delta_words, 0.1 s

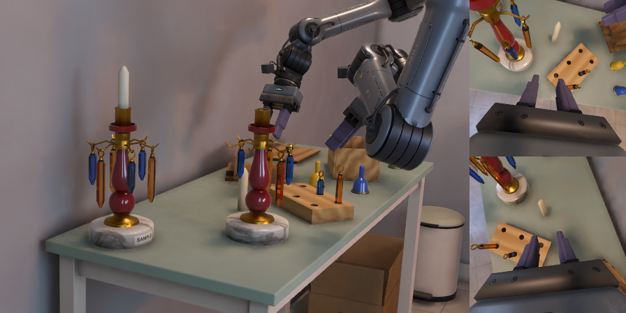R 101 342 1853, -30 83 -47, -84 0 54, 36. L 239 317 1624, -52 81 27, 46 0 89, 36. Base. Camera 518, 1 22 98, 100 -4 0

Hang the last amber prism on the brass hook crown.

R right 0 L right 36 down 18 away 28 cw 3 B500500500
